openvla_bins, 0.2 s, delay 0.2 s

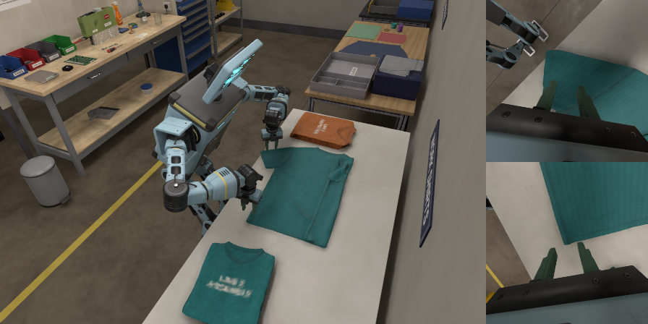R 28 213 1512, 4 77 64, 91 24 -35, 40. L 161 -78 1879, 4 77 64, 99 -13 10, 39. Base. Camera 2013, -3 -77 -64

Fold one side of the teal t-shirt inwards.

131 137 133 128 127 128 94 122 133 133 128 128 128 91 128 128 128
